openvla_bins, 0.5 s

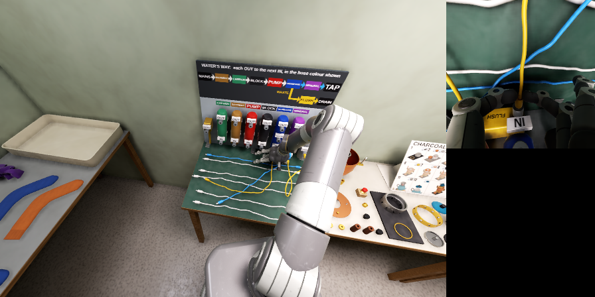R 309 85 1142, -8 39 92, -97 -23 1, 7, tips 0 -18 157, 30 107 170, 0 12 159, -30 106 171. Base. Head -8 48. Camera 1710, 0 -67 -74

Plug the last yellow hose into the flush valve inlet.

129 118 133 128 128 128 0 128 132 126 128 122 131 128 124 126 128 127 129 128 128 128 128 128
